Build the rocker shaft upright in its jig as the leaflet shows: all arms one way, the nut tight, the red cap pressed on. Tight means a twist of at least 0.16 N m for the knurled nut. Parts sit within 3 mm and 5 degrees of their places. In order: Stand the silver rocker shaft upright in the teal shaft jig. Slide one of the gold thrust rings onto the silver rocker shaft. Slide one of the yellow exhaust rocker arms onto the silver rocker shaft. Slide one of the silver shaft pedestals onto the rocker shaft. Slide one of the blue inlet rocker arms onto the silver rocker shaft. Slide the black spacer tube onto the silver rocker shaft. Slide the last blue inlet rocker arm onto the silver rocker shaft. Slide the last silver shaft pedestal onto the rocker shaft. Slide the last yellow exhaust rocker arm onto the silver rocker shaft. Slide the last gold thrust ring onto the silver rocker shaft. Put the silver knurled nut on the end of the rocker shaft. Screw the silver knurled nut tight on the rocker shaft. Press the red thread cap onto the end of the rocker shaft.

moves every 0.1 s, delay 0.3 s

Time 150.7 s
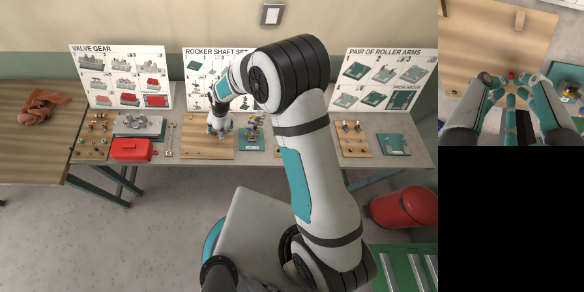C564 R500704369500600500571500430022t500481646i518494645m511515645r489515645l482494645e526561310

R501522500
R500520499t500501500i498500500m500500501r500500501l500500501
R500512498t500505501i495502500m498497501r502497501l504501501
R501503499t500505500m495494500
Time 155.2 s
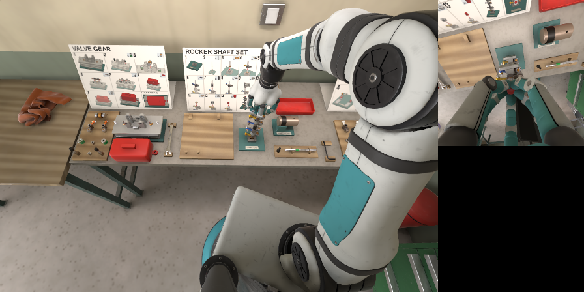C564 R538663367500600500540500409009t500488645i511496645m507510645r492511645l487496646e548537288

Ri484506490m490486490r509484490l518507489
Rt500509495i488505493m493490493r506488493l514505492
R500501498t500503499i496502498m497496498r502496498l505502498
R500501499t500499500i500499500m500501500r500500499l499500500
R500501499i500499500r500501500
R501499499t500499499i501499499m500500499l499500499
R501490498m501500499r500500499
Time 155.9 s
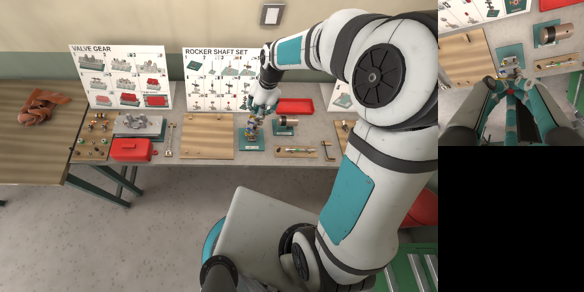C564 R538663368500600500540500409010t500487646i511496646m507511645r492511646l487495646e548537288

R501479498r500500499
R501466500t500495500i504499500m503503500r497503499l496499500
R501458502t500491501i509497501m505507501r494507501l492497501
R502456505t500488501i513496501m507510501r492510501l489496501
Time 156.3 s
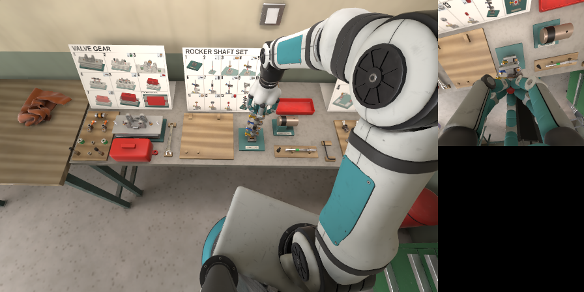C564 R538661367500600499541499409014t500486645i513495645m508512645r491513646l485495646e549537287

R502459506t500487501i514496501m508512501r492511502l487496501
R502467505t500487500i513496501m508512501r492511501l487496500
R502476504t500488500i513496501m508511501r492511501l487496500
R501487502t500488500i512496500m508510500r492510500l488496500
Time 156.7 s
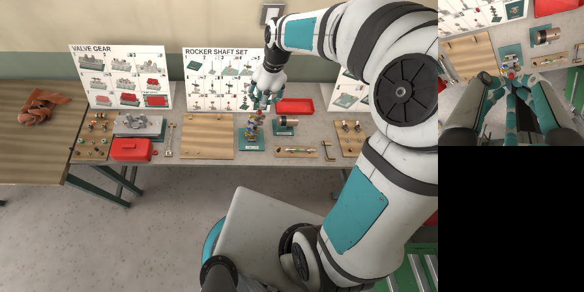C564 R538645369500600500541500409027t500478646i519493646m512517645r487518645l479493646e550533280

Rt500488500i512496500m508510500r492510500l488496500
R501499498t500489500i511497500m507509500r493509500l489497500
Rr496506500
hold
